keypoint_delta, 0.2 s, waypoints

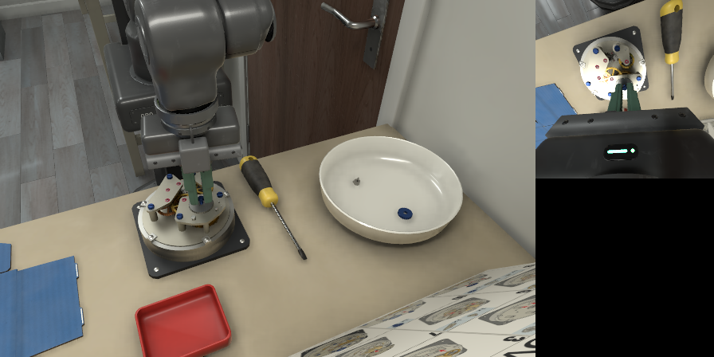R -89 403 396, 0 100 0, 98 0 22, 8. Camera 485, 0 69 73, 100 -1 0

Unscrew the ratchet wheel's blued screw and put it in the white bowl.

R507487504508500503493500497
